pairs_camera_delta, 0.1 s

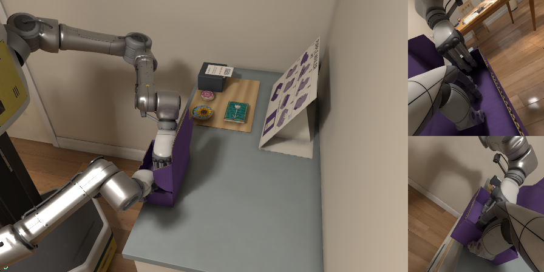R -182 187 1063, 5 64 76, 23 -75 62, 6, tips 17 40 134, 25 61 135, 7 63 134, -11 47 60. L -140 116 1160, 1 74 67, 9 -67 74, 26, tips 15 -31 133, 25 -73 135, 7 -73 135, -11 -44 70. Base. Camera 1689, -1 -74 -68

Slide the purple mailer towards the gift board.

R: position x=-1 y=+4 z=+5 rotation rx=-2.0 ry=-1.8 rz=+1.2 grip=-6 thumb thumb_x=+2 thumb_y=+20 thumb_z=-7 index index_x=-1 index_y=-7 index_z=-3 middle middle_x=-1 middle_y=-4 middle_z=-2 ring ring_x=+0 ring_y=-1 ring_z=+1 | L: position x=-3 y=-20 z=-10 rotation rx=+0.5 ry=-1.9 rz=-1.6 grip=+8 thumb thumb_x=-1 thumb_y=+6 thumb_z=+1 index index_x=+1 index_y=-4 index_z=+0 middle middle_x=+0 middle_y=-4 middle_z=+0 ring ring_x=+0 ring_y=+1 ring_z=+1 | base forward=+0 left=+0 turn_left=+0.0
